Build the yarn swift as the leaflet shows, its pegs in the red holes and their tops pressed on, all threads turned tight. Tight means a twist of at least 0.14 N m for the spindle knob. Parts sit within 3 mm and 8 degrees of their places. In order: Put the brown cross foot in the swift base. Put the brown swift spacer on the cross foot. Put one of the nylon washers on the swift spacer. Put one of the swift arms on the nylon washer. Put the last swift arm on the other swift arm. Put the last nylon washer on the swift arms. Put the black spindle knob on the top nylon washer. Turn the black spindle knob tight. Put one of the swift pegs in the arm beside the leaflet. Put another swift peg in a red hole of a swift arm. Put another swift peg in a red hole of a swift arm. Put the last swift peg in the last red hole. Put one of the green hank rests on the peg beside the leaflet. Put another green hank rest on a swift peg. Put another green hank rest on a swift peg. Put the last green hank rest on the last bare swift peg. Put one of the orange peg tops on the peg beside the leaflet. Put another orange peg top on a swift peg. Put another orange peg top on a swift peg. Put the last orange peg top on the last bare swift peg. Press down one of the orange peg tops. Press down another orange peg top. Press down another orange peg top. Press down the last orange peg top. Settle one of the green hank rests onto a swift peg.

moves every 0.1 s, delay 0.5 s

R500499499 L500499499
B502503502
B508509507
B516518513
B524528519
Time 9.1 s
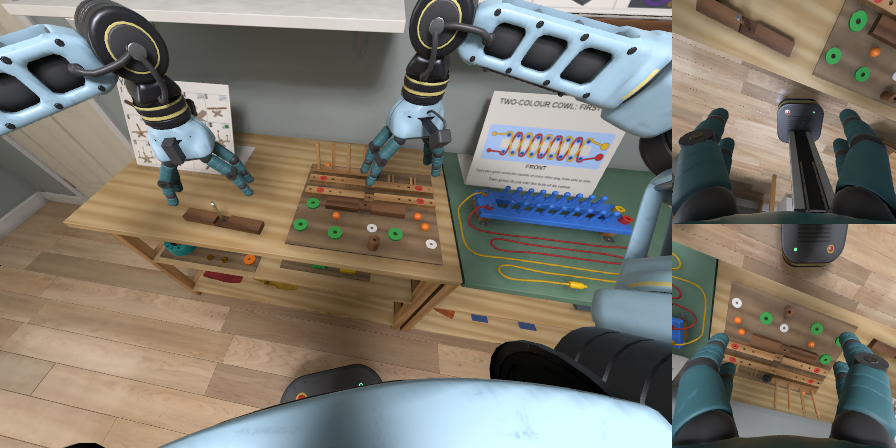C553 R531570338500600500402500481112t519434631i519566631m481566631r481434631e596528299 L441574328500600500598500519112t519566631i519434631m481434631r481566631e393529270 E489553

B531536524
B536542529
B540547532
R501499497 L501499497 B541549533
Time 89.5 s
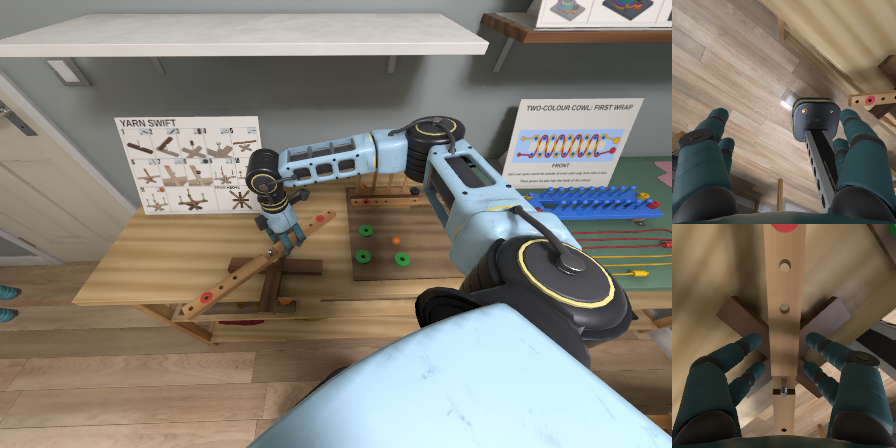C551 R467619337500600500570500428045t519470631i519530631m481530631r481470631e543555338 L375574268500600500580500559112t519566631i519434631m481434631r481566631e382537194 E463551

R571495506499512500500
R571499507500512499500
R572501508500511499500
R571502510500511499500
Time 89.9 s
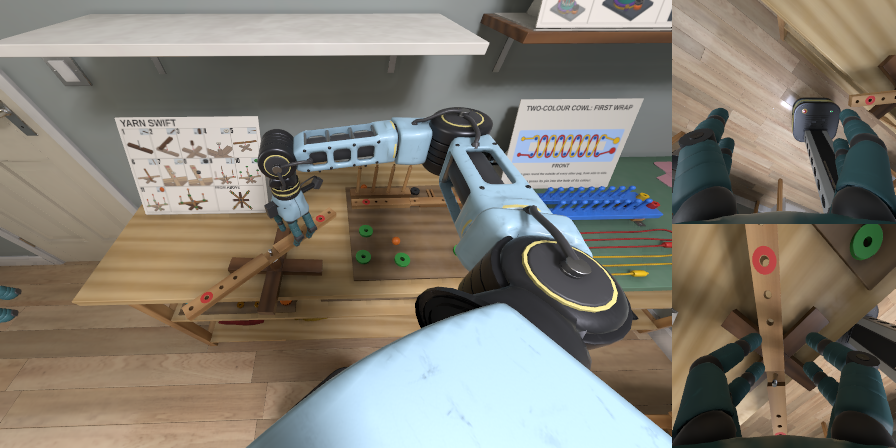C551 R479611338500600500565500424045t519470631i519531631m481530631r481470631e556551337 L375574268500600500580500559112t519566631i519434631m481434631r481566631e382537194 E463551

R571502514499512499500
R569503518499512499500
R568503523499512499500
R566503527500512499500
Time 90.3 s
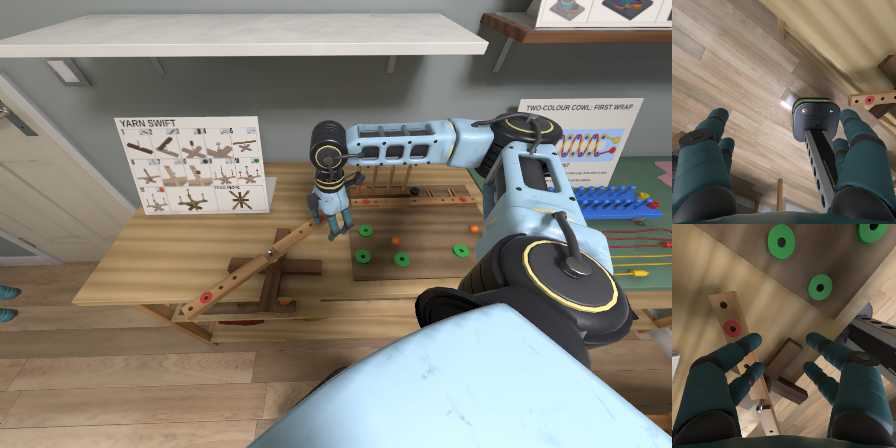C551 R502610341500600500554500416045t519470631i519531631m481530631r481470631e578551329 L375574268500600500580500559112t519566631i519434631m481434631r481566631e382537194 E463551

R565502531500511499500
R563502534500511499500e517502476 Le500499501
R560502539501511499500
R557503542501512499500
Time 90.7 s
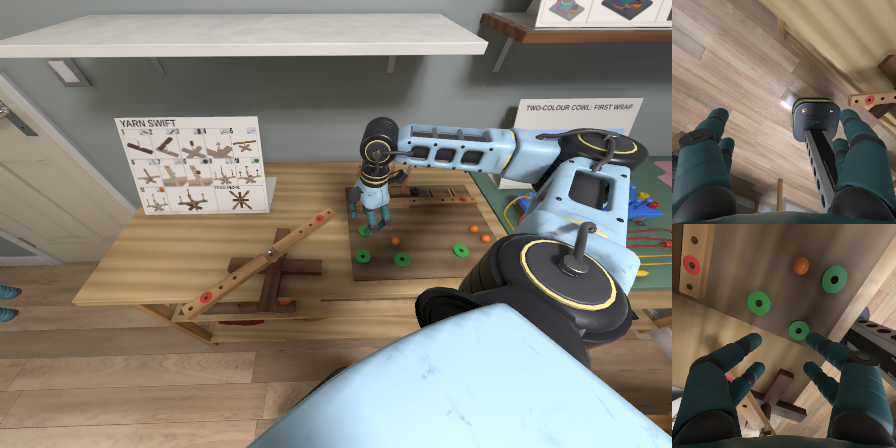C551 R525611347499600499542500409045t519470631i519531631m481530631r481470631e595551316 L375574268500600500580500559112t519566631i519434631m481434631r481566631e382537194 E463551

R555504545501512499500
R553505547501512499500
R552507549501512499500
R551510548501511499500
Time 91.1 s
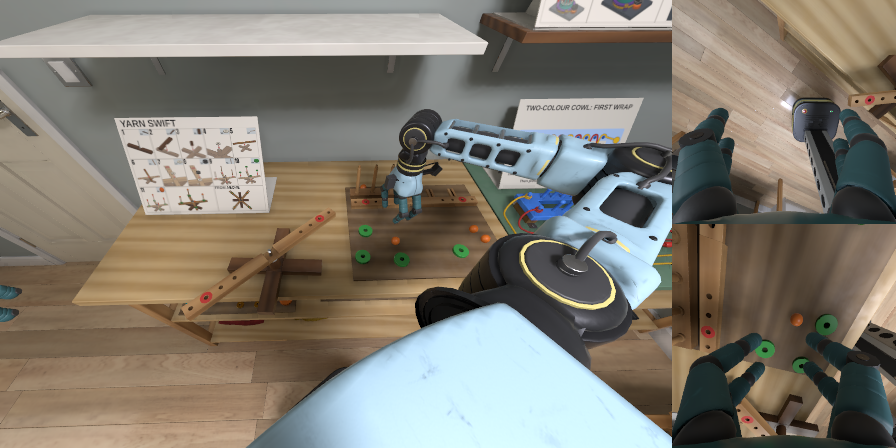C551 R546611358499600499530499405045t519470631i519531631m481530631r481470631e602551306 L375574268500600500580500559112t519566631i519434631m481434631r481566631e382537194 E463551

R548516546501511499500
R543523541501510499500
R533528531502507498500
R522529520502504498500
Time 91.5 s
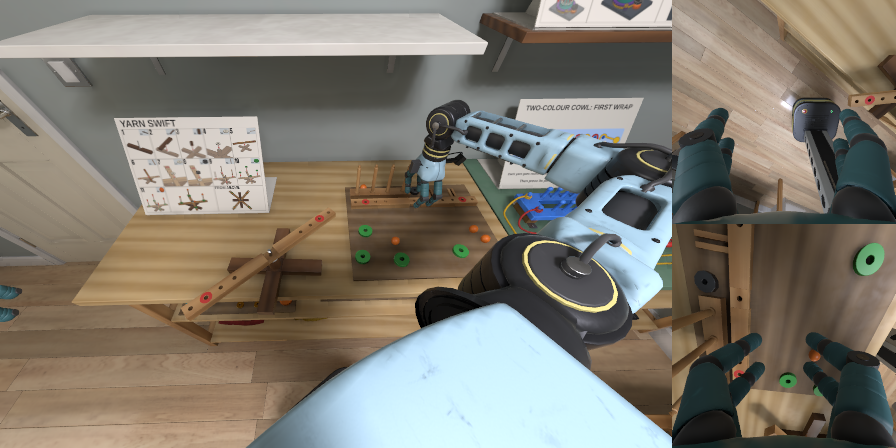C551 R563613374499600499516499401045t519470631i519531631m481530631r481470631e601551308 L375574268500600500580500559112t519566631i519434631m481434631r481566631e382537194 E463551

R512525509
R505519503
R502511500
hold
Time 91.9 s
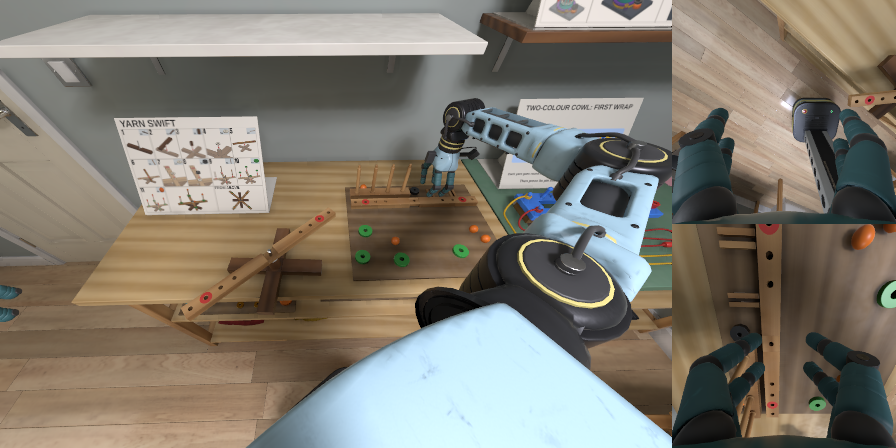C551 R578620388499600498505498400045t519470631i519531631m481530631r481470631e595552315 L375574268500600500580500559112t519566631i519434631m481434631r481566631e382537194 E463551

R500501499
hold
hold
hold
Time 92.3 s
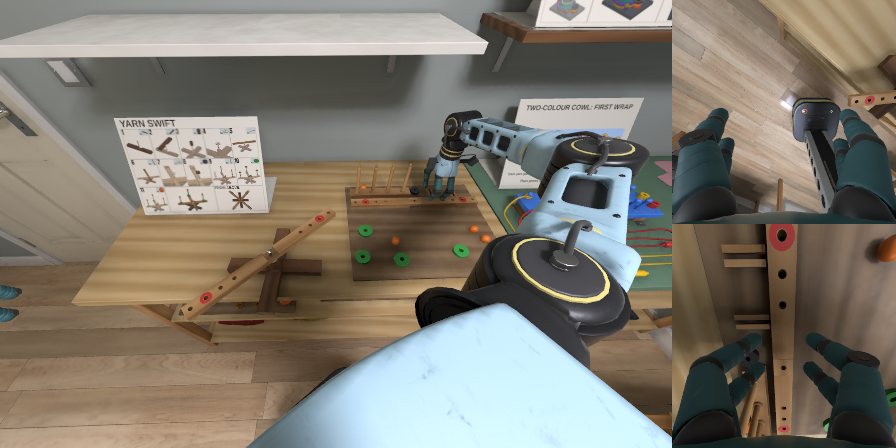C551 R581627390500600499504499400045t519470631i519531631m481530631r481470631e593553317 L375574268500600500580500559112t519566631i519434631m481434631r481566631e382537194 E463551

hold
R499499499
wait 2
R499505498500501500500t500502500i500496499m500496499r500504499
R498512498t500509499i500485497m500485497r500515497
R498519499t500504500i500494499m500494499r500506499
R499522499t500511498i500483496m500484496r500516496
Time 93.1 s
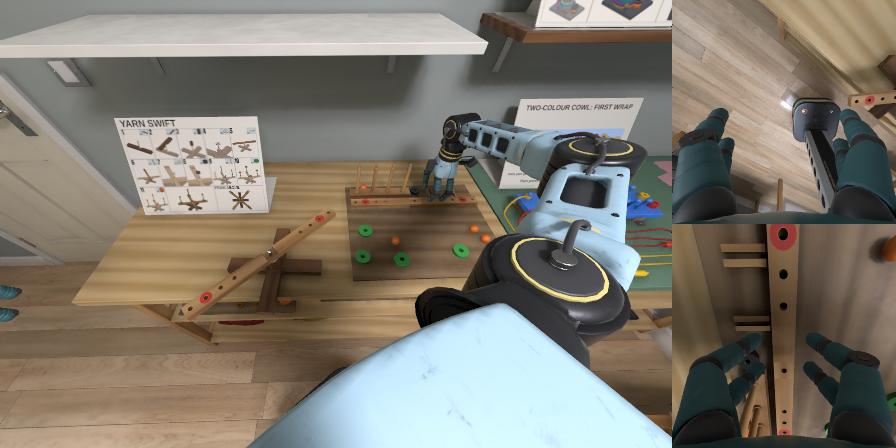C551 R581628391500600500504500400045t519470631i519531631m481530631r481470631e593553317 L375574268500600500580500559112t519566631i519434631m481434631r481566631e382537194 E463551

R500520499501500501500t500497501i500506502m500506502r500494502
R500515499m500508502
R500508498
Ri500506501m500507501r500494501
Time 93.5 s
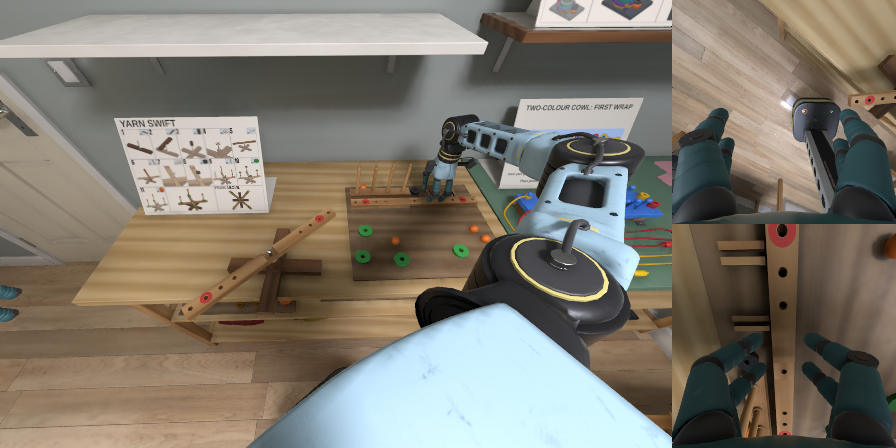C551 R580630391500600500503500400033t519474630i519523630m481523630r481477630e592554318 L375574268500600500580500559112t519566631i519434631m481434631r481566631e382537194 E463551

Rm500502500r500497500
Rt500499500i500501500r500499500
hold
hold
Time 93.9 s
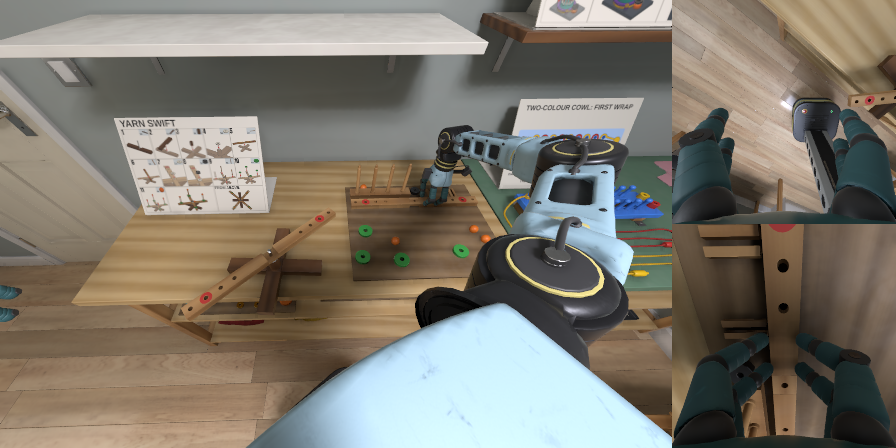C551 R580637391499600500503500400035t519474631i519525631m481525631r481475631e591555319 L375574268500600500580500559112t519566631i519434631m481434631r481566631e382537194 E463551

R501501499
R502502499499499499500
Rt500498501
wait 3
Rt500504500i500495500m500495500r500505500
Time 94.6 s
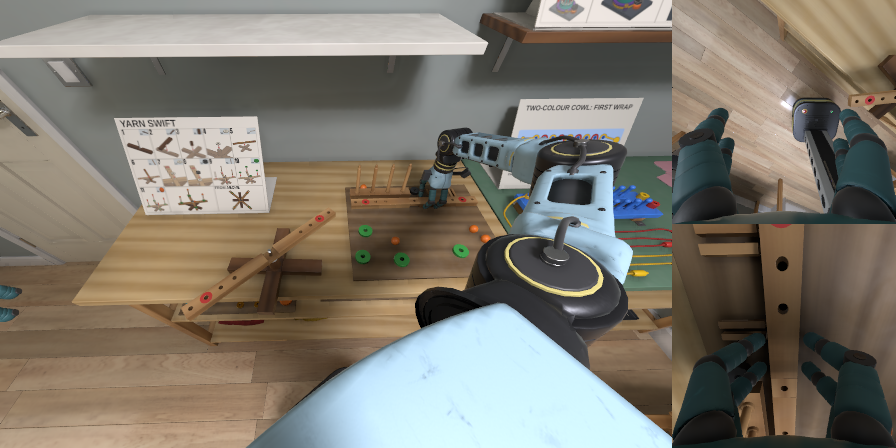C551 R580637391500600501503501400039t519473631i519528631m481528631r481472631e591555320 L375574268500600500580500559112t519566631i519434631m481434631r481566631e382537194 E463551

Rt500505500
Ri500495500r500505500
Rt500505500i500495500m500495500r500505500
Rt500505500i500495500r500505500
Rt500501500i500498500m500499500r500501500
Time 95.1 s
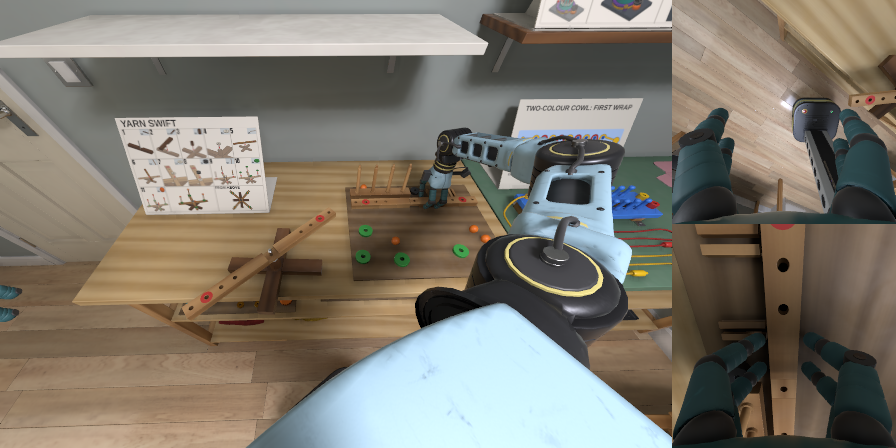C551 R581637391501600500504500400039t518473631i519528631m481528631r481472631e591555320 L375574268500600500580500559112t519566631i519434631m481434631r481566631e382537194 E463551

Rt500507498i500488496m500489497r500512496
Rt500516494i500474489m500475490r500526489
Rt500525489i500463479m500464480r500538479
R501502499t500525489i500462478m500463479r500539478
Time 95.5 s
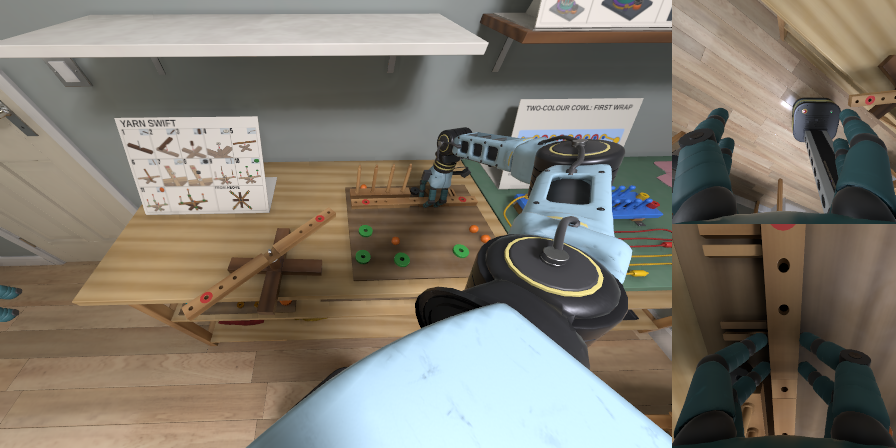C551 R581637391501600501504501400030t518476631i519522632m481523631r481477632e591555320 L375574268500600500580500559112t519566631i519434631m481434631r481566631e382537194 E463551

Rm500463478r500540477
Rt500525489i500461477m500462478
hold
hold
R501494498
